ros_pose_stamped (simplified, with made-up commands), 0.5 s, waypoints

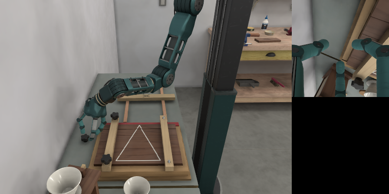R 513 304 120, 27 21 -94, -93 29 -20, 50, tips 0 -33 153, 29 17 152, -29 17 152. Base. Camera 286 1035 739, -1 -86 -52, -100 2 -1
pose: {position: {x: 0.5132, y: 0.3041, z: 0.1198}, orientation: {x: -0.594, y: 0.785, z: 0.003, w: 0.174}}
gripper: {position: 0.0499}
thumb: {thumb_x: 0.0000, thumb_y: -0.0332, thumb_z: 0.1528}
index: {index_x: 0.0287, index_y: 0.0166, index_z: 0.1520}
middle: {middle_x: -0.0290, middle_y: 0.0167, middle_z: 0.1522}
base: {forward: 0.0000, left: 0.0000, turn_left: 0.000}

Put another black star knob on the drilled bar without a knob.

pose: {position: {x: 0.5687, y: 0.2211, z: 0.0875}, orientation: {x: -0.578, y: 0.816, z: 0.000, w: 0.009}}
gripper: {position: 0.0502}
thumb: {thumb_x: 0.0000, thumb_y: -0.0332, thumb_z: 0.1529}
index: {index_x: 0.0288, index_y: 0.0169, index_z: 0.1519}
middle: {middle_x: -0.0288, middle_y: 0.0169, middle_z: 0.1516}
